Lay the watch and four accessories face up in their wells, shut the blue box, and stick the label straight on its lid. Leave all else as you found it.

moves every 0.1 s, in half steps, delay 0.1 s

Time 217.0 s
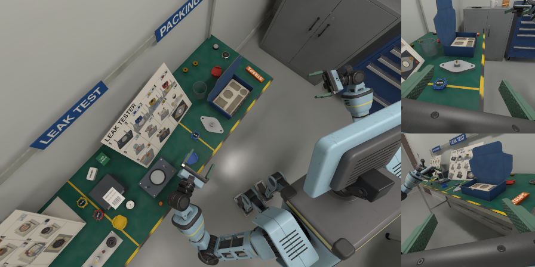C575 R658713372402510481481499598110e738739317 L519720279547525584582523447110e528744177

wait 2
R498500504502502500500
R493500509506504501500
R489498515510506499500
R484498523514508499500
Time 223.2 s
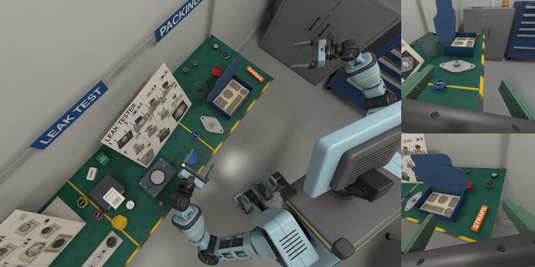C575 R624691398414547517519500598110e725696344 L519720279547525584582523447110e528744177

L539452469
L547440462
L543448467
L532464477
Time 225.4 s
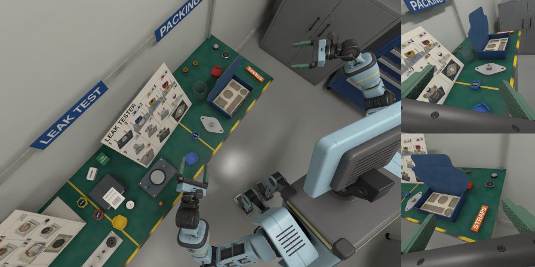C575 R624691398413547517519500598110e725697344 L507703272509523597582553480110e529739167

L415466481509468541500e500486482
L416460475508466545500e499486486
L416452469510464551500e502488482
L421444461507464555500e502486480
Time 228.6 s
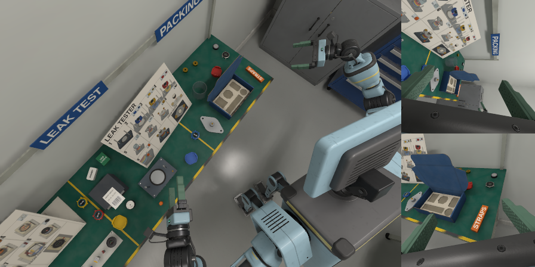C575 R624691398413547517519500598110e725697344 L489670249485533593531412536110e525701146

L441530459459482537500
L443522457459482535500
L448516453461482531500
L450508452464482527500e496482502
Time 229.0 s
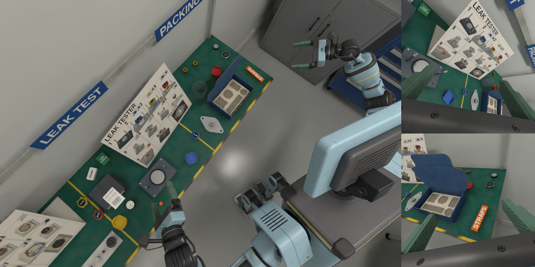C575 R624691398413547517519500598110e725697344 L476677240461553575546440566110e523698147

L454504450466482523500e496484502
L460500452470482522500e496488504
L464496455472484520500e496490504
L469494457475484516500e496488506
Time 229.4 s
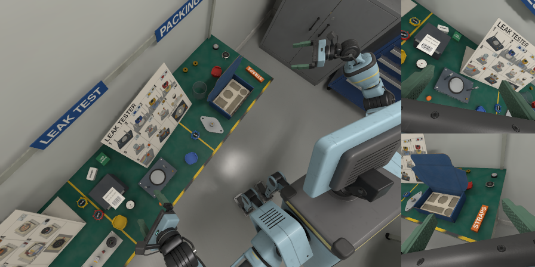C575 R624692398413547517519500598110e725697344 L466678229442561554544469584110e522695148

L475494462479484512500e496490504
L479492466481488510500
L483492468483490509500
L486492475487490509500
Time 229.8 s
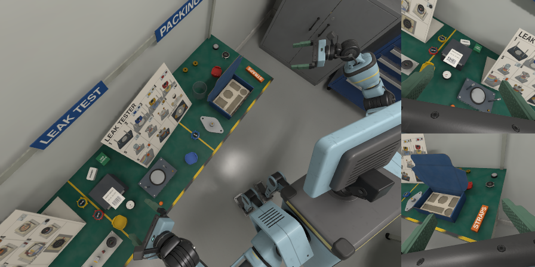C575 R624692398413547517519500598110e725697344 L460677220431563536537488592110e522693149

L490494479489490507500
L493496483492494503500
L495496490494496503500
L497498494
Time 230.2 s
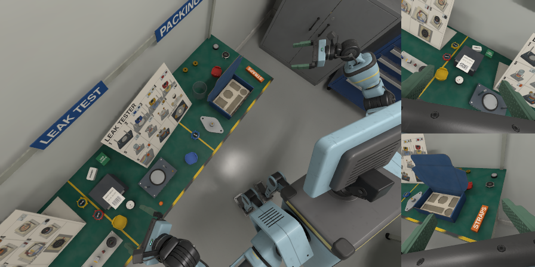C575 R624691398413547517519500598110e725697344 L458675215426562526531498595110e521692149

hold
hold
R500500502500500500465
R499502508500504498500
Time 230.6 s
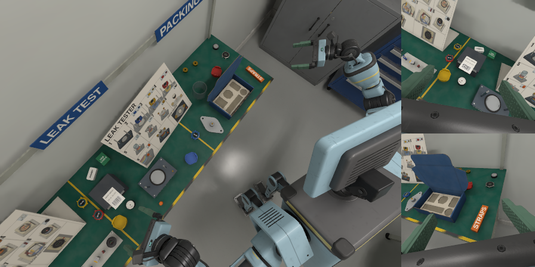C575 R624691398413547517519500598110e725697344 L458675215425561524531500595110e521692149

R497502518498510496500
R493504532495516494500
R492508546493522489500
R492508551491528487500
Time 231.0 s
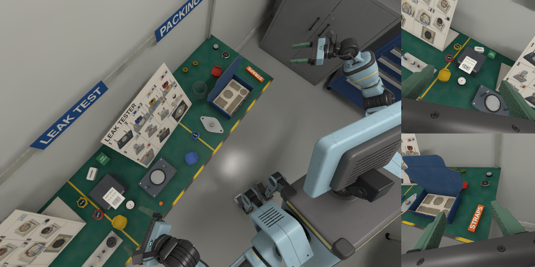C575 R623692402416550522526501597075e723696345 L458675215425561524531500595110e521692149

R491508553491530485500
R492508551491528485500
R492508547493526487500
R495506538495520492500
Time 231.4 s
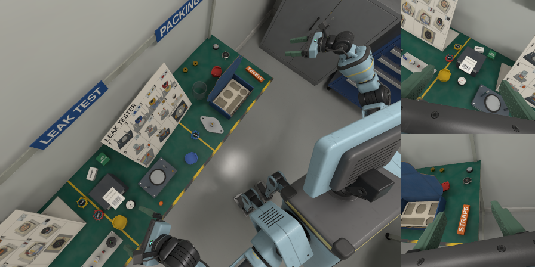C575 R621694413428560534546504589075e714692348 L458675215425561524531500595110e521692149

R498504524497512494500
R499502512
hold
hold
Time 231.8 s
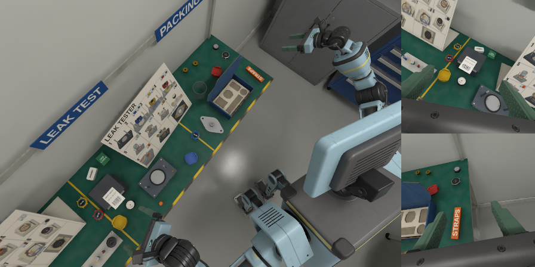C575 R621695419435565539555504584075e708689349 L458675215425561524531500595110e521692149

hold
B503498504
B512493516
B525485533
B537478549
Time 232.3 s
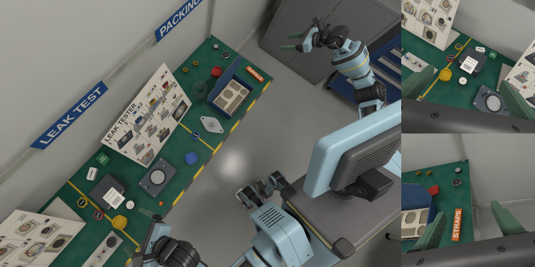C575 R617694420434565538553504585075e706689353 L458675212424561523529499596110e523692149

B546474559
B551472565
B549473564
R498498498 B545476559
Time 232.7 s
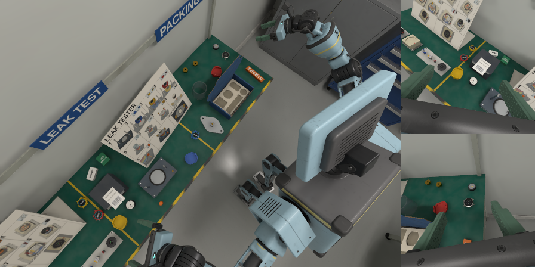C575 R582695434428565526538504592075e681689382 L461675203422561510512500599110e535692150

B537480548
B525485533
B512493516
hold
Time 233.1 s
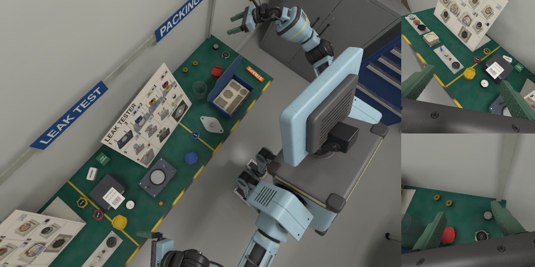C575 R549696441426565515524505597075e655689404 L463675194421561498497500600110e545692153

hold
hold
hold
hold
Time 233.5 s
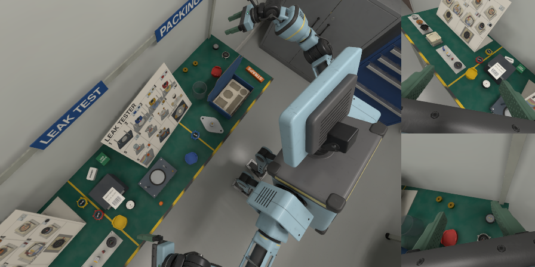C575 R548695440425565515523504597075e654689404 L464675192421561497496500600110e546692152

hold
hold
R506512497500504498500
R514530495498508496500
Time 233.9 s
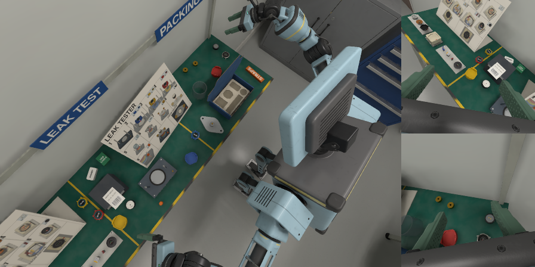C575 R548695440425565515523504597075e654689404 L464675193421561497496500600110e546692153

R523554494497516492500
R529574492497522488500
R527590494497524484500
R520600496495526484500
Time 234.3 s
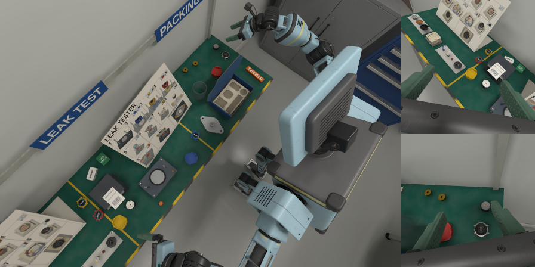C575 R553708439433571523537504593075e659693405 L464675193421561497497500600110e546692153

R518600496495528484500
R518592498497526486500
R512570497499518490500
R508546499499512492500
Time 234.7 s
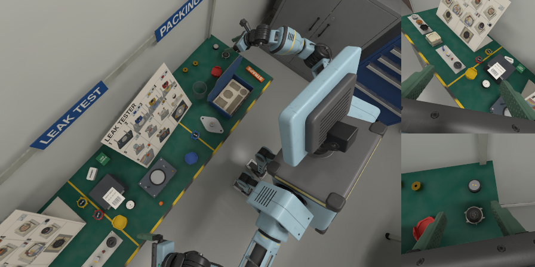C575 R557729438447578533554501584075e660699405 L464675193421561497496500600110e546692153

R504522498
hold
R500498500
hold
hold
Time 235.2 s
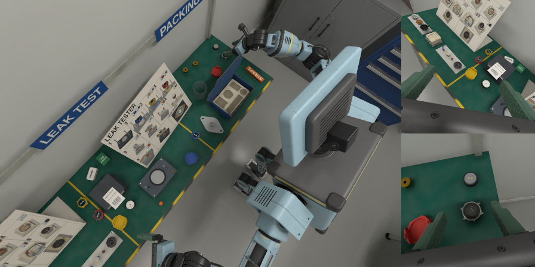C575 R558733438451580535557500582075e659700404 L464675193421561497496500600110e546692153

hold
R496514504500496500500
R494530505500492500500
R489546507498488500500
R487552509498488500500e490512497
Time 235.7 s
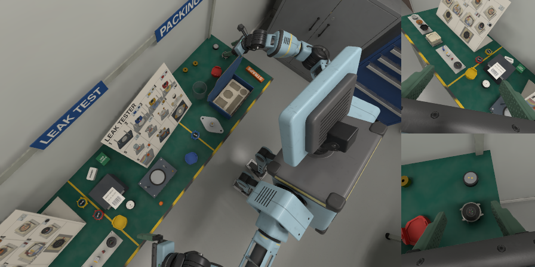C575 R557736439450580533555500584075e659702404 L464675193421561497496500600110e546692153

R491546507500492500500
R496536506
R498526502
R496514500
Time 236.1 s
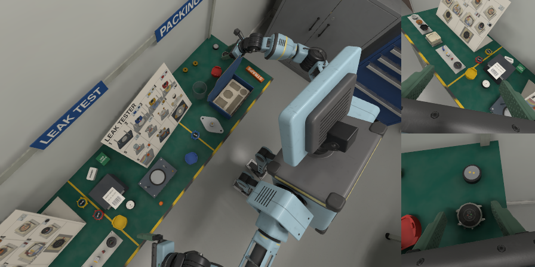C575 R555746440448580530550500587075e657705403 L464675193421561497496500600110e546692153

R498506500
hold
hold
R500500500500500500466
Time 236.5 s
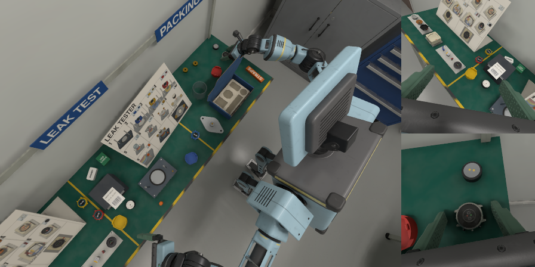C575 R555748440448580530550500587075e657706403 L464675193421561497496500600110e546692153

hold
hold
hold
hold
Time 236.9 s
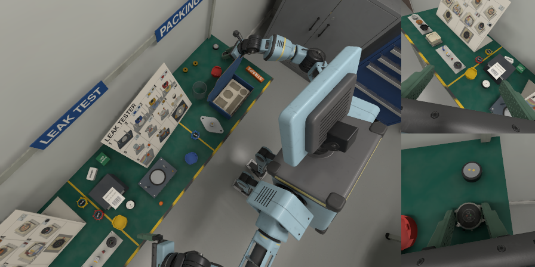C575 R555748440448580530550500587045e657706403 L464675193421561497496500600110e546692153

hold
R500486500
R500460500
R500440502
R500436500
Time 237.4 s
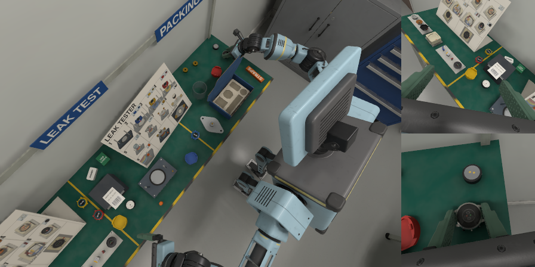C575 R555745440448580530550500587044e657704403 L464675193421561497496500600110e546692153

R500450500
R500478500
R500496500
hold
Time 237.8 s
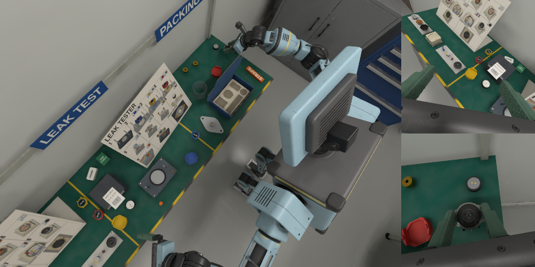C575 R555734440448580530550500587044e657700404 L464675193421561497496500600110e546692153

hold
R506494497494500499500 L503510510506502501468
R513484491486502501500 L504522522512506503500
R521470484476502502500 L509538539520508506500
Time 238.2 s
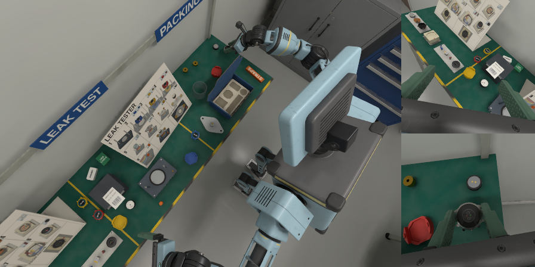C575 R555734440448581527550503587044e657700404 L464676194421561500498497600100e546693152

R528464476466502501500 L512552553527512508500
R530458474462502501500 L513560561533514511500
R530456472462502501500 L515562563533514511500
R532456473460504501500 L514566567531516511500
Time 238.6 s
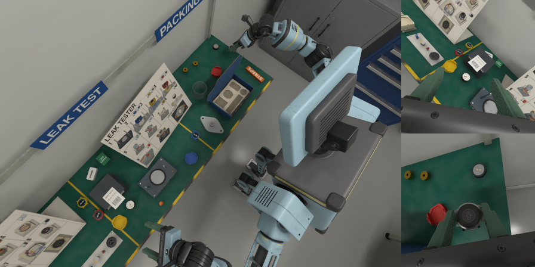C575 R561725434447584507551525582044e660698405 L466688206417553519507476597078e554699149

R532456473460504501500 L516570572531518511500
R530456472462502501500 L518572574531518513500
R530456472462502501500 L518572574529520514500e532536501
R530454474462502501500 L518572574525520514500e522536504
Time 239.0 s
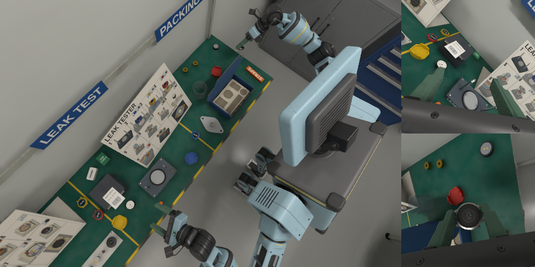C575 R568715428446583483553549570044e663695405 L470704222417539540522456587078e563707147

R530454474460502501500 L520572576521520514500e511546511
R530454472460502499500 L520562576517520513500
R529454470462504501500 L520544576515518511500e495572530
R523460464462504501500 L517508582513516511500e476576542
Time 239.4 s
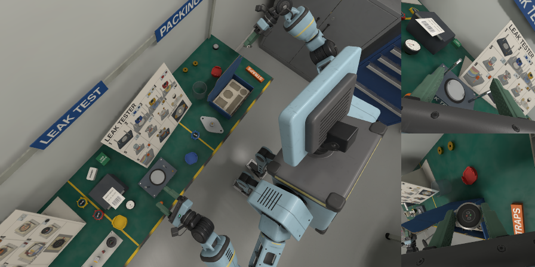C575 R575705422445574461553567551044e665693405 L474718239421523557539447575078e566717149

R517468459462502501500 L517470588509514509500e452550542
R512472453460502501500 L515450590505514506500e434532545
R509476447460502501500 L515440590503514508500e424512544
R507478444462502501500 L515436588503514508500
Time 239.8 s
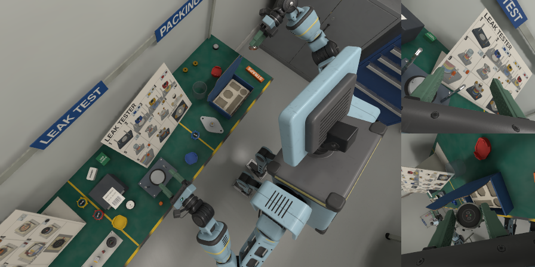C575 R579698413444559442554579528044e668695405 L477711258427513567551445566078e557730159

R507478446462504503500 L515436586501512506500
R506482452464504503500 L511444579501512506500
R506484458468502501500 L510448571502510504500e427452534
R501486460472500502500 L511452565500510504500
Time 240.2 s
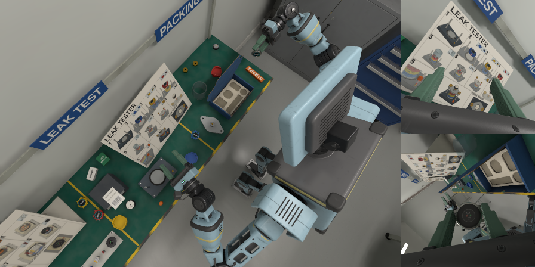C575 R580693401441540430553584504044e673699405 L480698277433508574560447560078e538725168

R499488462472502502500 L509456561500510504500e444476547
R501492466472502502500e522510496 L509456561500510504500e450512566
R499494466472502502500 L511454565500510504500e453524582
R499492462470502501500 L512448573498512504500
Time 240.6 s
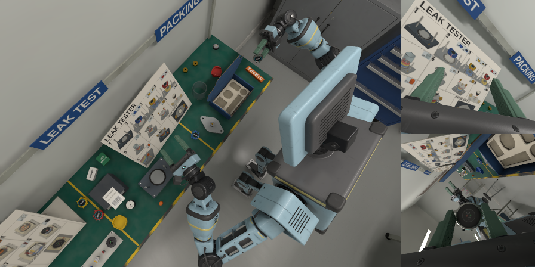C575 R580691393440524424553584485044e678702404 L482688291438507578565449556078e526720179

R500492458466502501500 L512444577498512504500
R498492456464502501500 L513440583496514504500
R498492454464504501500 L515440588496516504500
R500490454462504501500 L517438588496516504500e462464599
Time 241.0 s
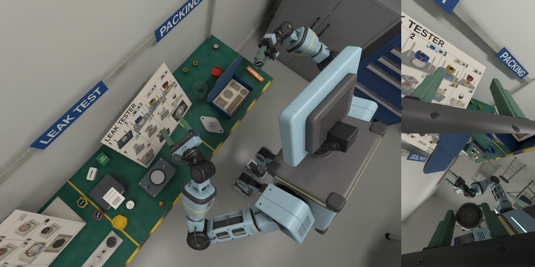C575 R579689384439503421552577463044e682706402 L485676310446508584572452550078e514720200

R500490454462502503500 L523442584494514503500
R498490454462502503500 L540456572494514501500
R498490456462504501500 L561476557496512502500
R500492456462502501500 L583494543496510502500
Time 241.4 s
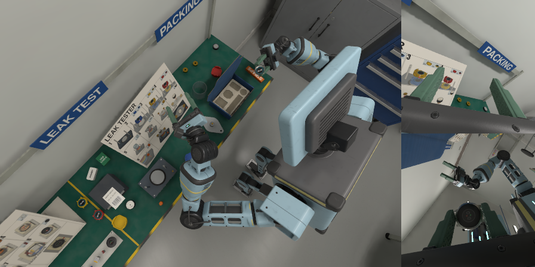C575 R579687374437480425550564441044e687712400 L492665327456511589578455544078e508713221

R501492462466502503500 L597506536494508499500e500492552
R500494472474502502500 L602510533494508499500e502492552
R500496482484502501500 L602510531496508500500e505494559
L604510533494510499500e508492567
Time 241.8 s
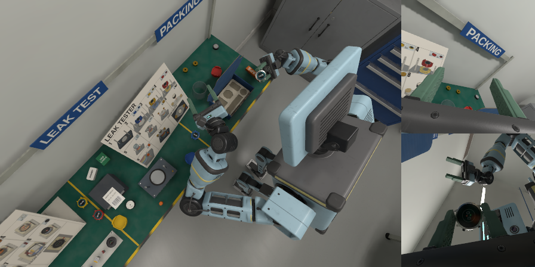C575 R579686366436463433548549427044e689718397 L514666335462514591581458540078e508711233

L602510533494510499500e512488571
L602510533494508498500e516486574
L604510533494508498500e521482580
L602510531492510499500
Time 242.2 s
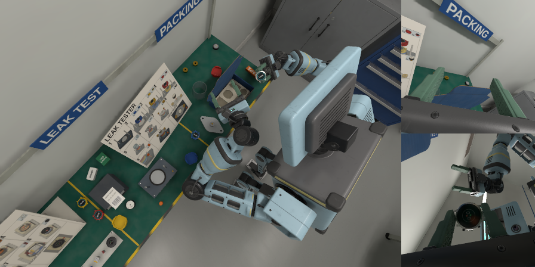C575 R579685366436462433548548426044e690719397 L536668342468518593583458537078e510709249

L602512531492510499500
L602510531494510498500
L604510533492510497500e538468573
L600510532492508497500e531446561
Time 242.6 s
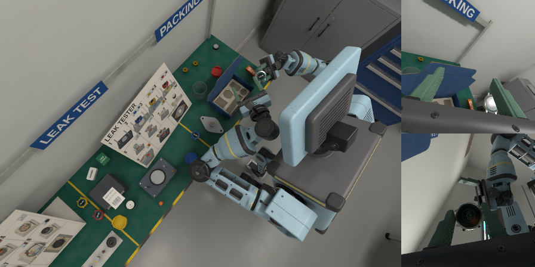C575 R579685366436462433548548426044e690719397 L559671349476524594585459532078e517705267

L590508528494508498500e528436549
L567508520494506498500e521448534
L541504513496504500500e514470521
L520502506
